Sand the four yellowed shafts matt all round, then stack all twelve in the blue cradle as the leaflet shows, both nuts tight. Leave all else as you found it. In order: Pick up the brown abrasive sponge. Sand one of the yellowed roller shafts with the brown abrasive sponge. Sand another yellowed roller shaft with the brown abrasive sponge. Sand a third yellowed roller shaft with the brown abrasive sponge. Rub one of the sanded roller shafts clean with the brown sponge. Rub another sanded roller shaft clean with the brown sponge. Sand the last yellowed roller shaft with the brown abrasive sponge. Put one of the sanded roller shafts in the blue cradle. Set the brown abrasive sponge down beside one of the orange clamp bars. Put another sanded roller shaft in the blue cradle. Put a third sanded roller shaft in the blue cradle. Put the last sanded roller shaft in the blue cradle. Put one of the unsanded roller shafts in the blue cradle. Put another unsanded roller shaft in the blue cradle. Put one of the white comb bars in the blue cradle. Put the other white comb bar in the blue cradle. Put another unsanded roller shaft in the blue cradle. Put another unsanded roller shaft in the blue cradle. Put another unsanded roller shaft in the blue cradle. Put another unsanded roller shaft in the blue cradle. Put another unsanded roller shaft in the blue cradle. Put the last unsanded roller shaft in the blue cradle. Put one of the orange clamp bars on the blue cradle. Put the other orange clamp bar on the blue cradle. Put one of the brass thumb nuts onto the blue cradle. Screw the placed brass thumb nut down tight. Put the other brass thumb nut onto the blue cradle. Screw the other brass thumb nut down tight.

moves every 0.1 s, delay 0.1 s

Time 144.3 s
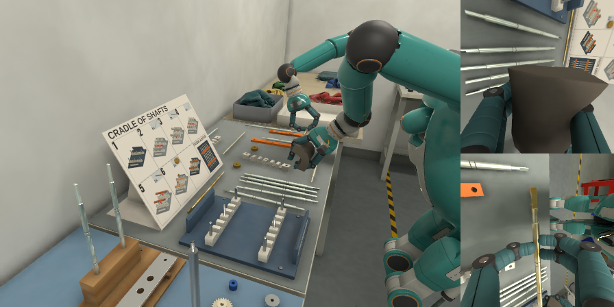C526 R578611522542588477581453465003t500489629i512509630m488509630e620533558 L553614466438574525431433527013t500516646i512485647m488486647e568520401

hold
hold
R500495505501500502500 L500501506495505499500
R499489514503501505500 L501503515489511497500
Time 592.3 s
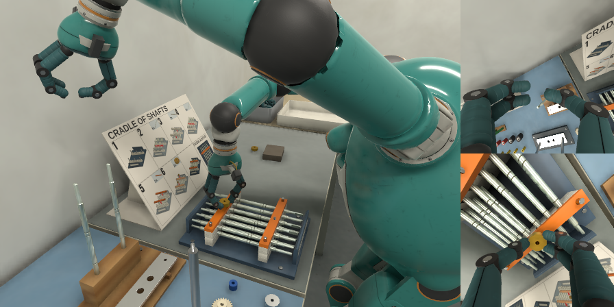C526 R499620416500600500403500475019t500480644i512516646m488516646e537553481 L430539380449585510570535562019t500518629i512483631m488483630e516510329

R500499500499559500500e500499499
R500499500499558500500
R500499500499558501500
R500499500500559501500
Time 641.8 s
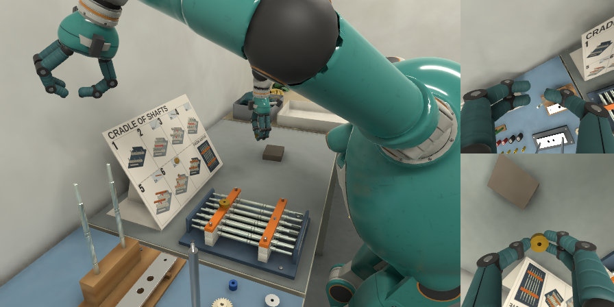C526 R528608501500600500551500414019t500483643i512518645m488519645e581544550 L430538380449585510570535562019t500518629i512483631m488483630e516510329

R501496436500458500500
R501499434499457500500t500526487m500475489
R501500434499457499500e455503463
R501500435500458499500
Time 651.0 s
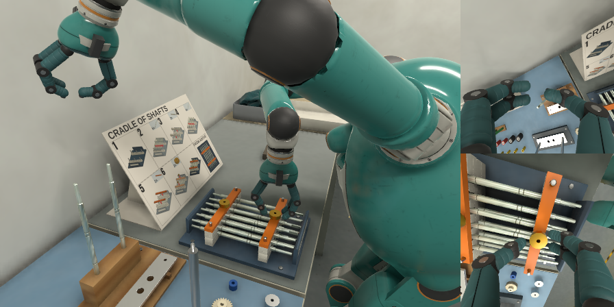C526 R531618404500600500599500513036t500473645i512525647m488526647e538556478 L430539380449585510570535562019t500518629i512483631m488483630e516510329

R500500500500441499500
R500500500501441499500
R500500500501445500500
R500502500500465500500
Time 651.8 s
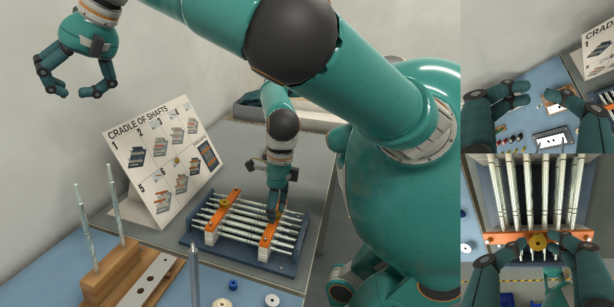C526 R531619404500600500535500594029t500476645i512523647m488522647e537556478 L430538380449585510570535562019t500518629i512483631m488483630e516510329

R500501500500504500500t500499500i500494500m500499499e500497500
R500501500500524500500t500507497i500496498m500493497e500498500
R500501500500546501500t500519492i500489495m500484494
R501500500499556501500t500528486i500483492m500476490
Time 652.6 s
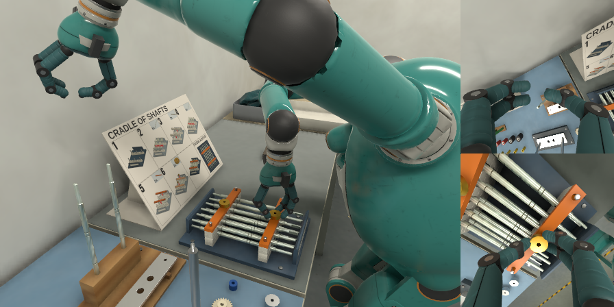C526 R531620404500600500599500511019t500482645i512516645m488520647e538558479 L430538380449585510570535562019t500518629i512483631m488483630e516510329

R500499497500558500500
R500499497500558501500
R499499497499558501500
R499499497499558501500e501503499
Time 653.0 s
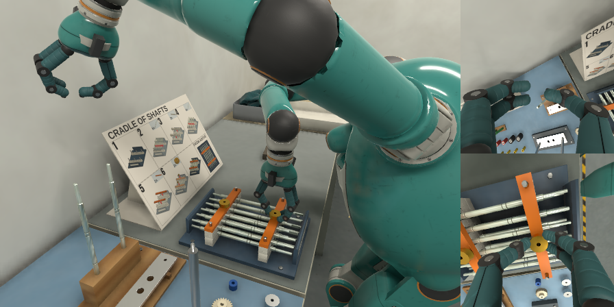C526 R532620405500600501573500431019t500482645i512516645m488520647e538561479 L430538380449585510570535562019t500518629i512483631m488483630e516510329

R498499497499559501500
R497499497499559501500
R497499497499558501500
R496499498500558501500
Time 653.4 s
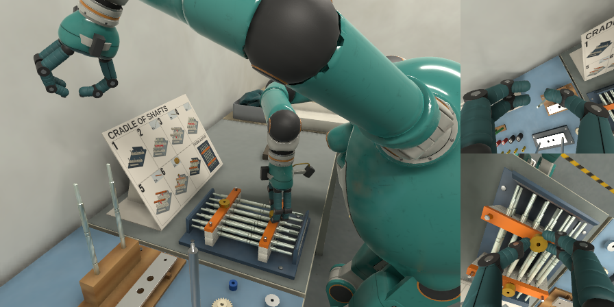C526 R532620404501600500505500400019t500482645i512516645m488519647e538562479 L430538380449585510570535562019t500518629i512483631m488483630e516510329

R496500498500558501500i500486494m500477491e500505498
R496500499500559501500e500505499
R496499500500559501500t500525488m500478491e501507500
R496499500500559501500e502508500
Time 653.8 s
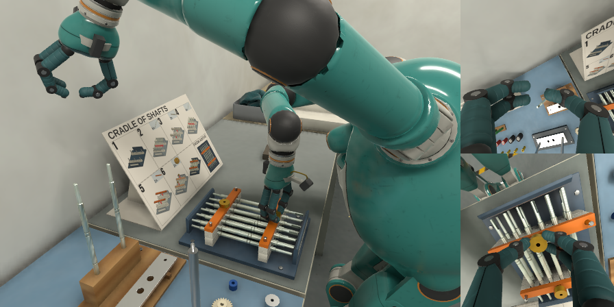C526 R532620404501600500420501440019t500481645i512515645m488519647e539566478 L430538380449585510570535562019t500518629i512483631m488483630e516510329

R497500501500559501500e502509500
R497500501500558501500
R498500502500558501500
R498500502500559501500e503508500
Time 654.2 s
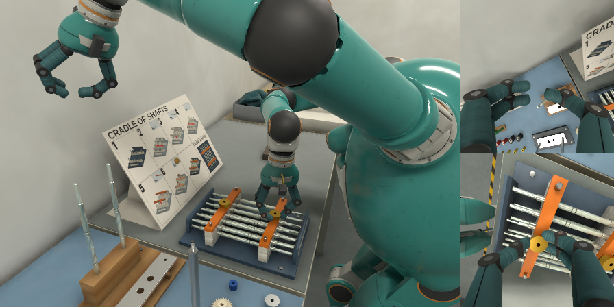C526 R532620403500600500402500522019t500481645i512515645m488519647e540571477 L430539380449585510570535562019t500518629i512483631m488483630e516510329

R499499502500558501500e500497501
R499499502500558501500
R500500502500554500500e501504500
R501500502500535500500
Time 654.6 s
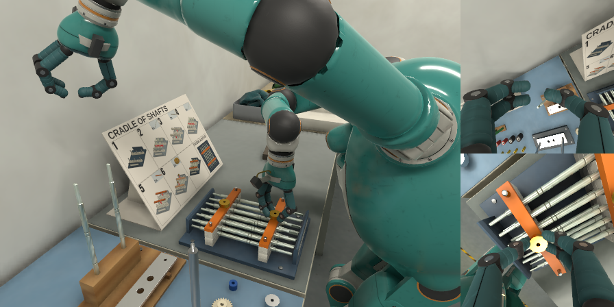C526 R531620403500600500445500583019t500481645i512515645m488519647e540571477 L430539380449585510570535562019t500518629i512483631m488483630e516510329

Ri500487495m500477491
hold
hold
R501499501t500513495i500493498m500488496
R501498501500497500500t500499500i500499500m500499500
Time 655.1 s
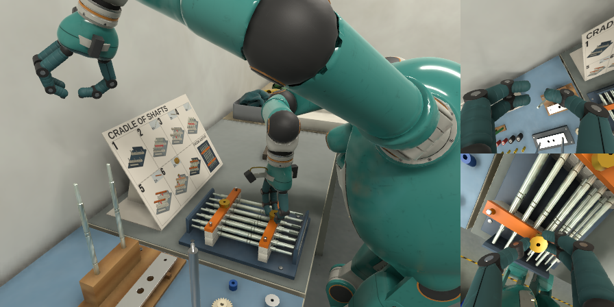C526 R531620403500600500473500596019t500481645i512515645m488519647e540572477 L430539380449585510570535562019t500518629i512483631m488483630e516510329

R502497502500484500500t500498500i500501500m500501500
R503496502501469499500t500498500i500502500m500503500
R502496501501454499500t500498499i500504499m500504499
R500498500500444500500t500496500i500506500m500505500
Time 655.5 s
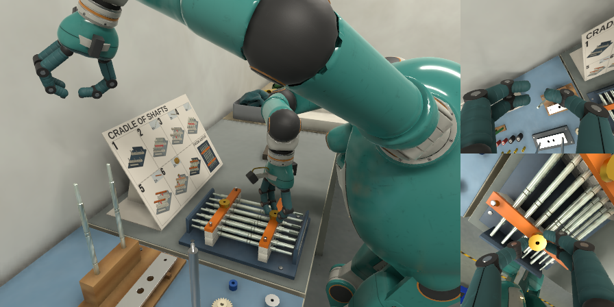C526 R532619404500600500444500583025t500478645i512519646m488521647e540569478 L430539380449585510570535562019t500518629i512483631m488483630e516510329

R500499500500441500500t500495500i500507500m500504500
R500500500500440500500
R500500500501440499500t500498500
R500499500501440499500e497488501
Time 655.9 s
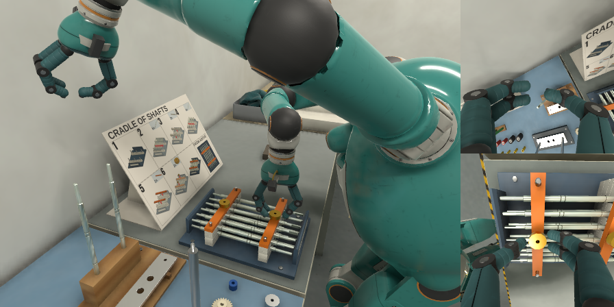C526 R532618404500600500400500509035t500473645i512525646m488525647e539566478 L430539380449585510570535562019t500518629i512483631m488483630e516510329

R499500500500440500500
R499500501500440500500
R500499500500440499500
R500500500501440499500
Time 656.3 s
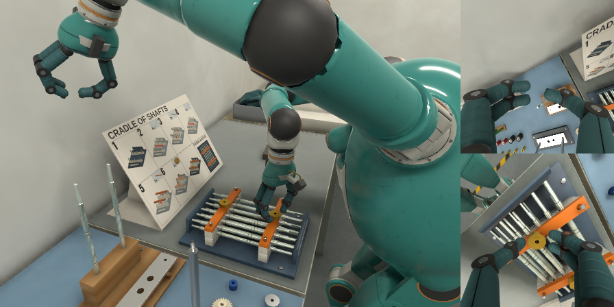C526 R531618404500600500423500436036t500473645i512526646m488526647e538563479 L430538380449585510570535562019t500518629i512483631m488483630e516510329

R500500500501440500500
R500500500500440500500e499491500
R500500500500440500500
R500500500500441500500
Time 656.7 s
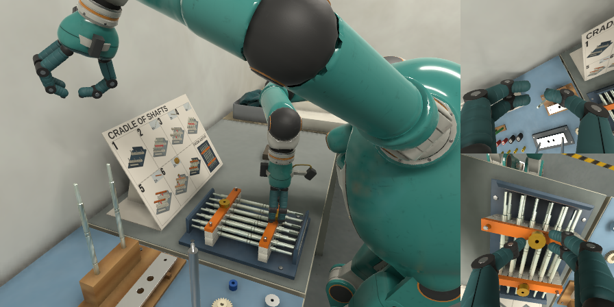C526 R532618404500600500502500400036t500473645i512526646m488526647e538560479 L430538380449585510570535562019t500518629i512483631m488483630e516510329

R500500500501441499500
R500500500501440500500
R500500500501439500500
R499499500500440500500
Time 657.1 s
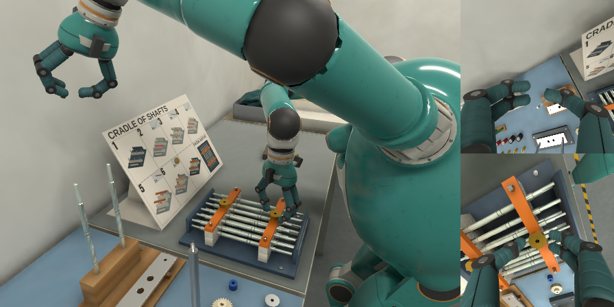C526 R532618404500600500586500448036t500473645i512526646m488526647e538557479 L430539380449585510570535562019t500518629i512483631m488483630e516510329

R499499500500441499500
R500500500501440500500e500493499
R500500500501440500500
R500500500501440500500
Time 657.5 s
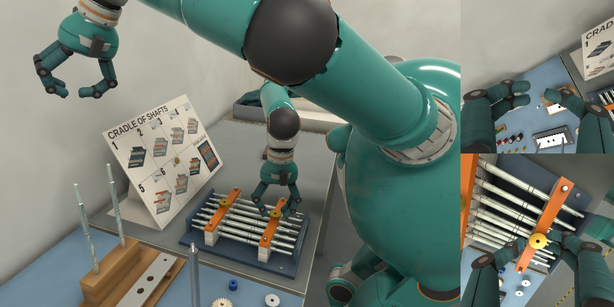C526 R531618404500600500594500534036t500473645i512526646m488526647e538555478 L430538380449585510570535562019t500518629i512483631m488483630e516510329

R500501500500440499500
R500500500500444500500
R500501500500465500500
R500503500500487500500t500504500i500497500m500496500
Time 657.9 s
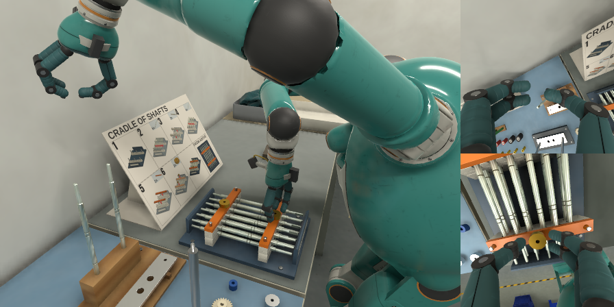C526 R532618404500600500538500593036t500473645i512526646m488526647e538554479 L430539380449585510570535562019t500518629i512483631m488483630e516510329

R500503500500498500500t500511500i500489500m500490500
R500502500t500507498i500495499m500494498
Rt500501500i500499500m500497500
R500501500500504500500i500496500
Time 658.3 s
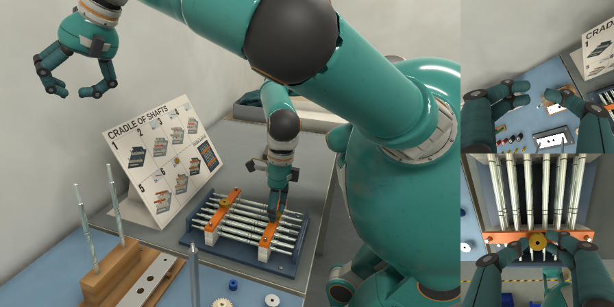C526 R532619404500600500534500594024t500479645i512520646m488520646e538555478 L430539380449585510570535562019t500518629i512483631m488483630e516510329

R500501500500524500500i500497501m500501501
R500501500500546500500e500500500
R500500500499556500500t500503499i500498499m500497499
R500500500499558500500t500516494i500489495m500487495
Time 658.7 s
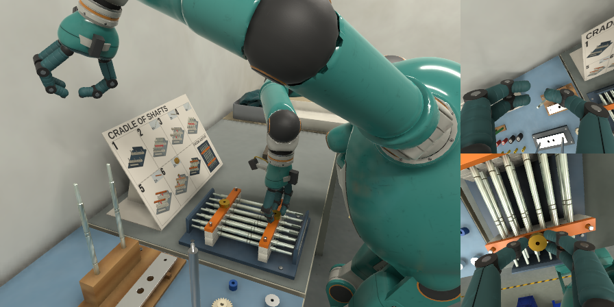C526 R531620404500600500572500570025t500477645i512518647m488521647e538556479 L430539380449585510570535562019t500518629i512483631m488483630e516510329

R501500500500558500500t500527488i500480491m500478491
R501500499500558500500t500529486i500478490m500477490
R500499499500558500500t500528486e500501500
R500499499499558501500t500529484i500477490m500477490
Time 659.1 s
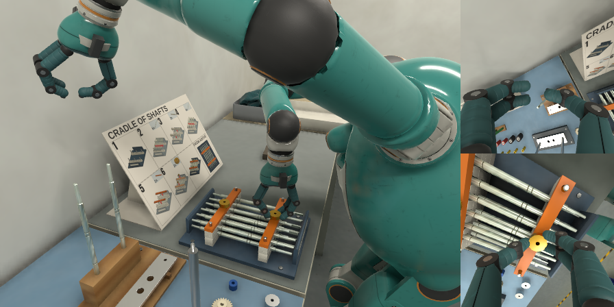C526 R531620404500600500600500490019t500481644i512516645m488517646e538558479 L430539380449585510570535562019t500518629i512483631m488483630e516510329

R500499499499558501500
R500499499499559500500t500529485
R500499499500558500500
R500499499500558500500e500503498
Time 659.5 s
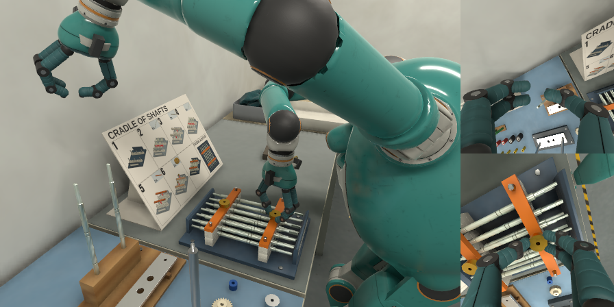C526 R532620404500600500556500417019t500481644i512517645m488518646e538560479 L430538380449585510570535562019t500518629i512483631m488483630e516510329

R500499499500558501500
R500499499499558501500
R499499499499558501500
R499499499499558500500
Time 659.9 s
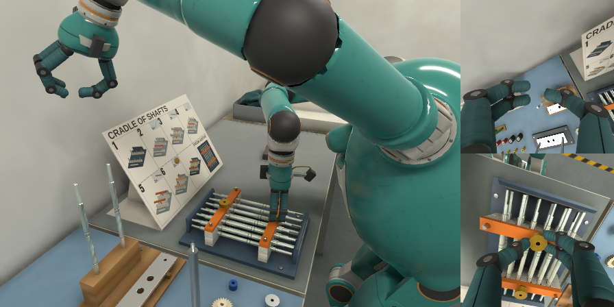C526 R532620404500600500474500404019t500481644i512516645m488518646e538563479 L430538380449585510570535562019t500518629i512483631m488483630e516510329

R499499499500559500500e501504499
R499499499500558501500
R499499499500558501500
R499499500500558501500
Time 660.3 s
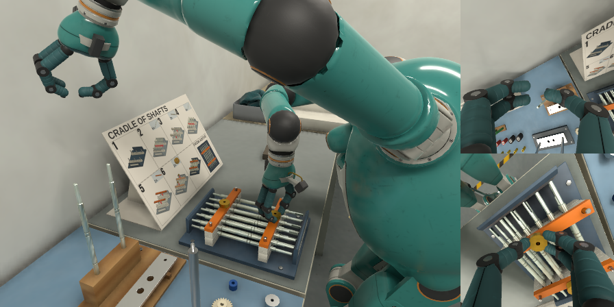C526 R532620404500600500409500458019t500481644i512516645m488518646e539566478 L430538380449585510570535562019t500518629i512483631m488483630e516510329

R499499500500559501500
R499499500499558500500e502508500
R500500501499558500500
R500500501500558501500
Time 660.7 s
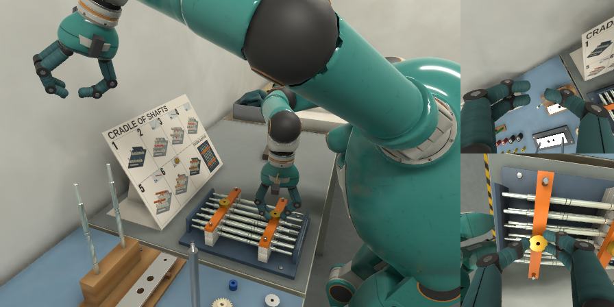C526 R532620404500600500409501542019t500481644i512516645m488518646e540570478 L430538380449585510570535562019t500518629i512483631m488483630e516510329

R500499501500558501500
R500499501500554500500e502509498
R501500501500534500500
R501500501500512500500
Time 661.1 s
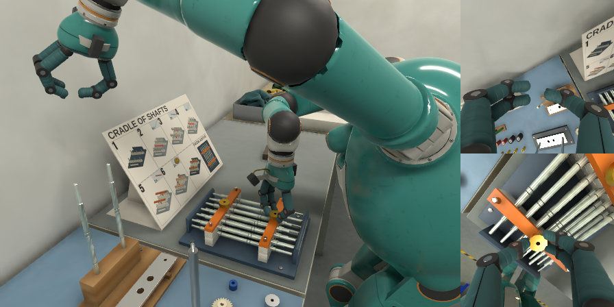C526 R531620404500600500467500595019t500481644i512517646m488518646e541574477 L430539380449585510570535562019t500518629i512483631m488483630e516510329

R501499501500502500500
hold
hold
Rt500522490i500483493m500482493
R501498501501496500500t500508497i500494498m500494498
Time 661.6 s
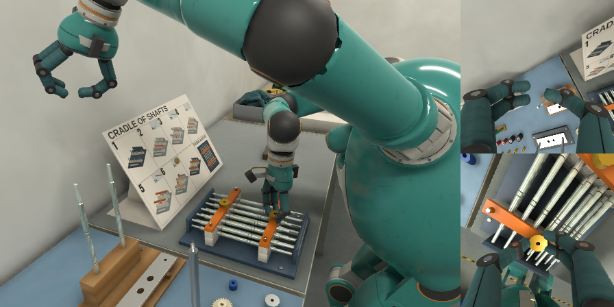C526 R531620404500600500472500596019t500481644i512517646m488518646e541574477 L430539380449585510570535562019t500518629i512483631m488483630e516510329

R501497501501484500500t500499500i500501500m500501500
R501495501500469499500t500498500i500502500m500502500
R500496501500454499500t500497500i500503500m500503500
R500498500500444500500t500497500i500503500m500504500
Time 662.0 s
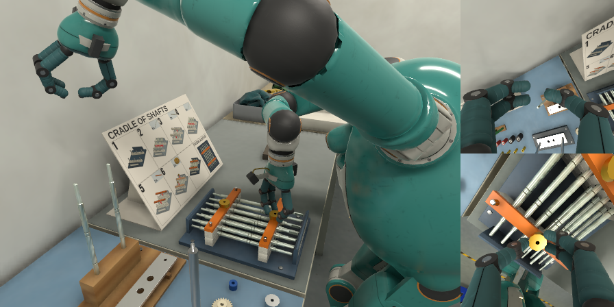C526 R531619404500600500444500583024t500478645i512519646m488519646e540571478 L430538380449585510570535562019t500518629i512483631m488483630e516510329

R500500500501441500500i500503500
R500500500501440499500i500504500m500504500
R500500500500440499500t500499500i500504500e497487502
R499500500500440499500t500498500m500503500
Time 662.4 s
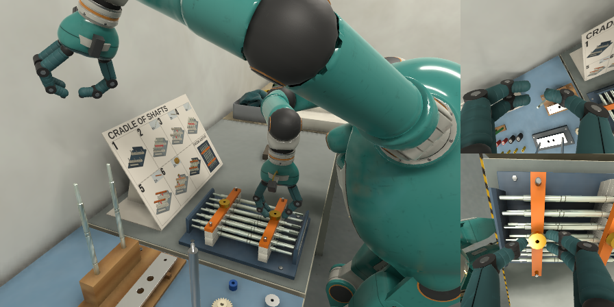C526 R531618404500600500400500508031t500475645i512523646m488523646e539567478 L430539380449585510570535562019t500518629i512483631m488483630e516510329

R500499500500441500500
R500500500500441500500t500498501
R500500500501440499500
R500500500501440499500i500501501
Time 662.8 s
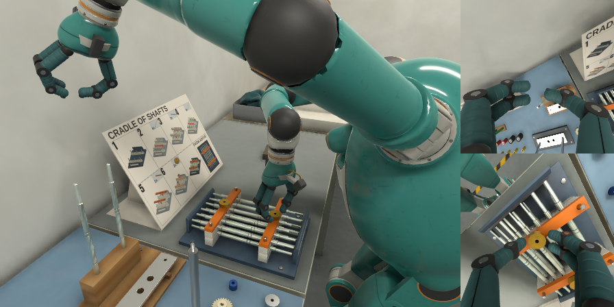C526 R531619404500600500431500428035t500473645i512525646m488525646e538563478 L430539380449585510570535562019t500518629i512483631m488483630e516510329

R500500500500440500500
R500500501500440500500i500501500
R500500500501440500500
R499500500501440499500e499490499
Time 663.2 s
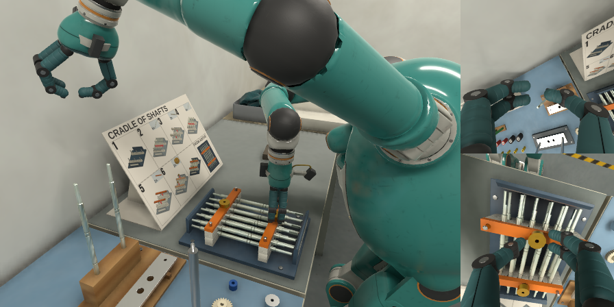C526 R532619404500600500513500401036t500473646i512526647m488526646e538561479 L430538380449585510570535562019t500518629i512483631m488483630e516510329

R499499500500440499500
R500499500500440500500
R501500500500440500500
R500500500501440500500
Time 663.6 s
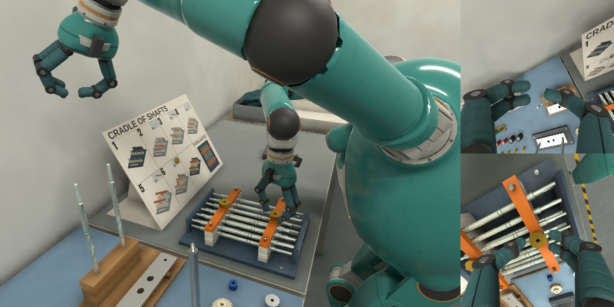C526 R532618404500600500586500449036t500473646i512526646m488526646e538558479 L430539380449585510570535562019t500518629i512483631m488483630e516510329

R499500500501440500500
R500500499500440500500
R500500500500440499500
R500500500501440500500
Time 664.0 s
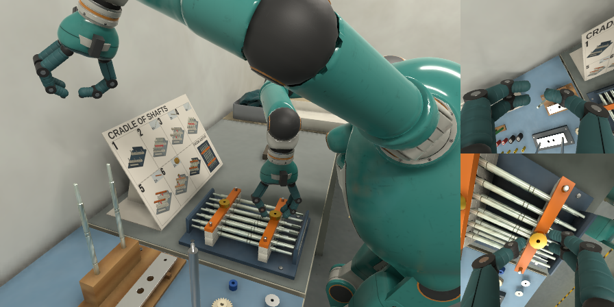C526 R531618404500600500594500535036t500473646i512526646m488526646e538556479 L430539380449585510570535562019t500518629i512483631m488483630e516510329

R500500500501441500500e499493499
R500500500501445500500
R500501500500465500500
R500503500500487500500t500505500i500496501m500497501
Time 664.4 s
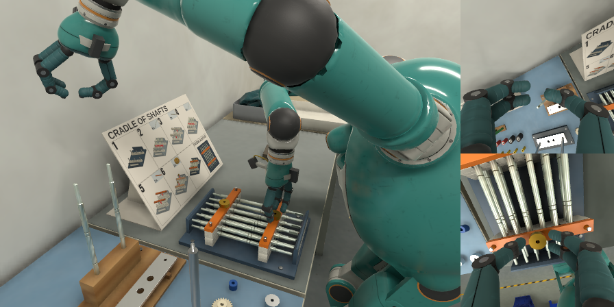C526 R531619404500600500538500592036t500473646i512526646m488526646e537554478 L430539380449585510570535562019t500518629i512483631m488483630e516510329

Rt500511500i500489501m500490501
R500502500t500509498i500494499m500494499
Rt500503500i500497500m500497500
R500502501500504500500t500505499i500496499m500496499
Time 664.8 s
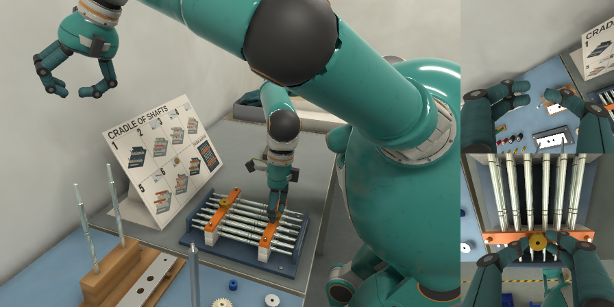C526 R531620404500600500534500594024t500479646i512519647m488520647e537555478 L430538380449585510570535562019t500518629i512483631m488483630e516510329

R500501501500524500500t500515495i500488497m500488497
R500501501499546500500t500526488i500479492m500479492
R500500500499556500500t500531484i500477490m500476490e501502500
R501500500500558500500t500528486i500480491m500478491
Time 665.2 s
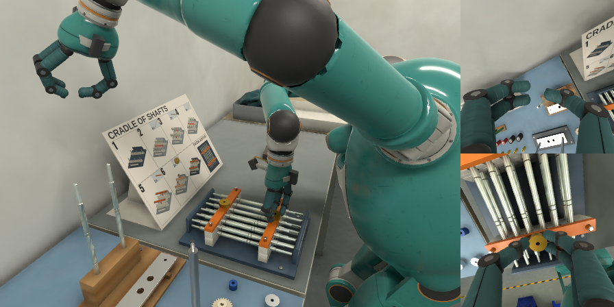C526 R531620404500600500572500570020t500481645i512516646m488519646e538556479 L430539380449585510570535562019t500518629i512483631m488483630e516510329

R501500499500558500500t500525488i500482493m500480492
R501500499499558500500i500483493
R501500499499558501500t500523489m500481493
R500500499499558501500i500484493e500503500
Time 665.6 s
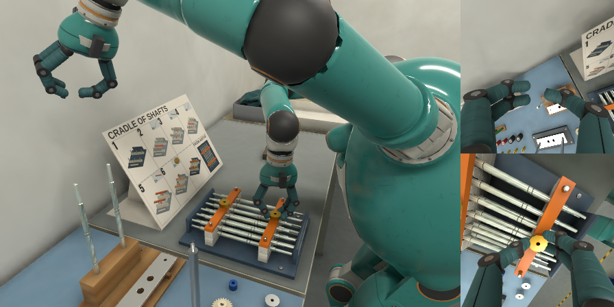C526 R531620404500600500600500490019t500481645i512516646m488519646e538559479 L430539380449585510570535562019t500518629i512483631m488483630e516510329

R500500498499558500500t500523490m500482493
R500500498499558500500
R499500498500558501500
R499500498500558501500
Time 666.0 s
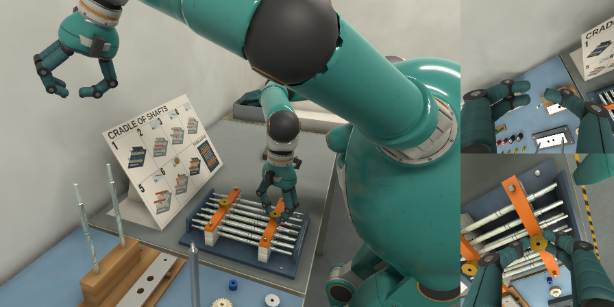C526 R532620404500600500557500418019t500481645i512516646m488519646e538561479 L430538380449585510570535562019t500518629i512483631m488483630e516510329

R499500498499558501500e500504499
R498500499499558501500
R498500499499559500500
R498500499500559500500
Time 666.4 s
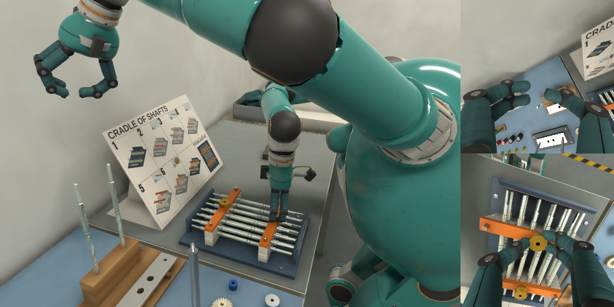C526 R532620404500600500474500403019t500481645i512516646m488518646e538564479 L430538380449585510570535562019t500518629i512483631m488483630e516510329

R498500499500558501500
R498500500500558501500e501505499
R498500500500558501500
R498500501500558501500
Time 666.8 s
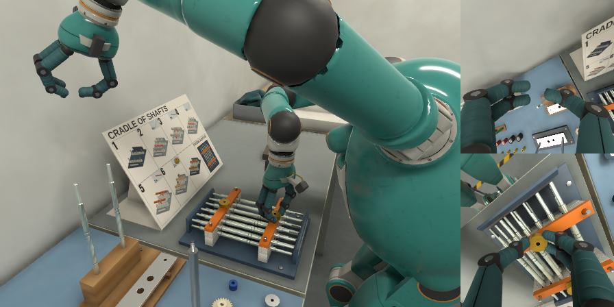C526 R532620404500600500415500448019t500481645i512516646m488518646e539566478 L430538380449585510570535562019t500518629i512483631m488483630e516510329

R498500501500559501500
R499500501500559501500
R499500501500558501500
R500500502500558501500e501501501
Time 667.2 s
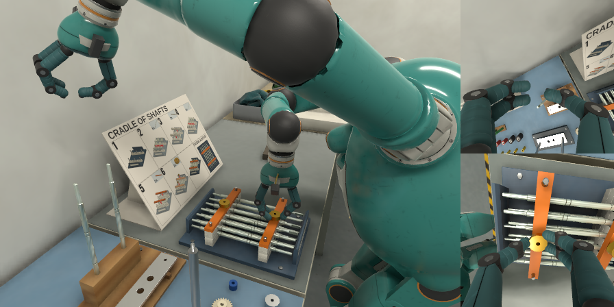C526 R532620403500600500405500532019t500481645i512516646m488518646e540571477 L430538380449585510570535562019t500518629i512483631m488483630e516510329

R500500502499559501500e499495502
R500500502500554500500
R501500502500534500500
R501500501500513500500
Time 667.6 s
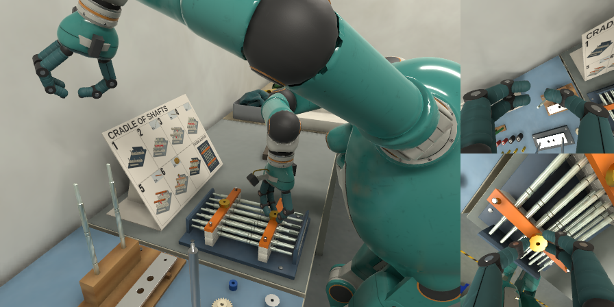C526 R531620404500600500467500595019t500481645i512516646m488518646e540572478 L430539380449585510570535562019t500518629i512483631m488483630e516510329

hold
hold
R501499501501499500500t500518493i500488496m500487496
R501498501501496500500t500506498i500496499m500495499
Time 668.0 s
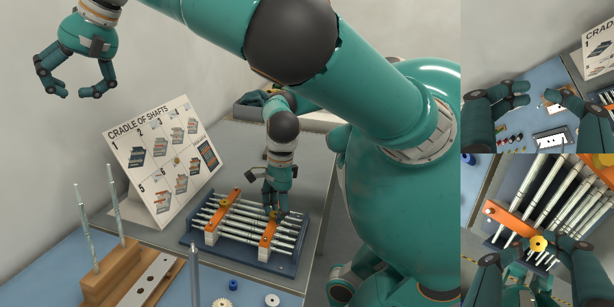C526 R531620404500600500472500596020t500481645i512516646m488519646e541572477 L430539380449585510570535562019t500518629i512483631m488483630e516510329

R501497501500483500500t500499500i500501500m500501500
R501495501500468500500t500498500i500502500m500502500
R501496501500454500500t500497499i500503499m500503499e496486502
R500498501501445500500t500497499i500504499m500504499
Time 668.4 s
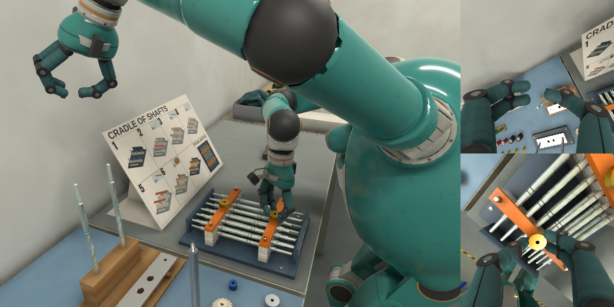C526 R531619404500600500435500576025t500478646i512519646m488521647e540569478 L430538380449585510570535562019t500518629i512483631m488483630e516510329

R499499500501441499500t500495500i500506500m500505500
R499500500500440499500
R500500500500440499500i500504501
R500500500500440500500t500499500
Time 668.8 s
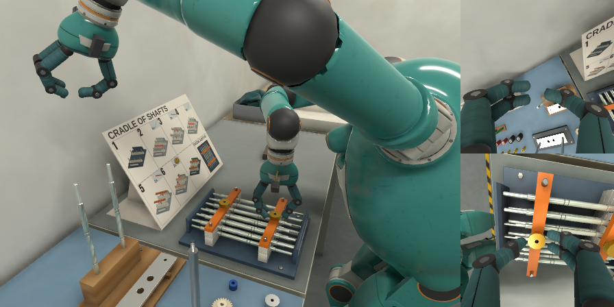C526 R531619404500600500400500497035t500473646i512524646m488525646e539565478 L430538380449585510570535562019t500518629i512483631m488483630e516510329

R500499500500440500500
R500499500500440500500
R500500500501440500500e499489500
R500500500501440500500
